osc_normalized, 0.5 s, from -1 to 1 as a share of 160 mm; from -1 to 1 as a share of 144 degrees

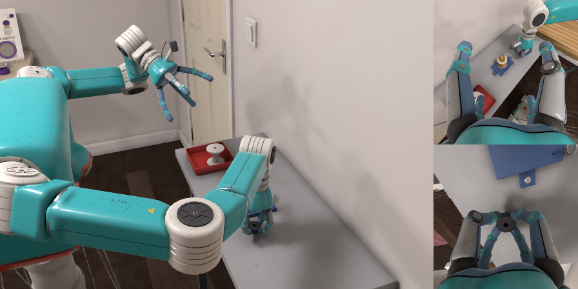R 515 -224 34, -1 2 -100, 49 -87 -3, 26, tips 0 -20 122, 20 0 123, 0 20 123, -19 0 123. L 438 27 286, 51 -63 -58, -28 -76 58, 126, tips 0 72 123, 73 0 123, 0 -72 123, -73 0 123. Base. Camera 211 -918 711, 26 82 -51, 95 -32 -4

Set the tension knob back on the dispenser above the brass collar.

[0.083, 0.176, 0.557, 0.003, -0.005, 0.325, 0.81, 0.000, 0.000, 0.000, 0.000, 0.000, 0.000, 0.000, 0.000, 0.000, 0.000, 0.000, 0.000, 0.000, 0.000, 0.000, 0.000, 0.000, 0.000, -1.00, 0.000, 0.000, 0.000, 0.000, 0.000, 0.000, 0.000, 0.000, 0.000, 0.000, 0.000, 0.000, 0.000, 0.000, 0.000]
